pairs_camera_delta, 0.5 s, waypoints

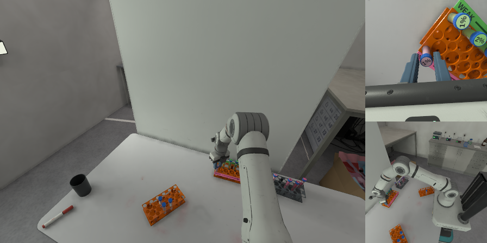R 214 274 963, 0 82 58, 91 -24 33, 25. Base. Camera 872, 0 -82 -57

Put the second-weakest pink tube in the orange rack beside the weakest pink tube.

position x=+0 y=-2 z=-1 rotation rx=+0.1 ry=+0.0 rz=+0.0 grip=+12
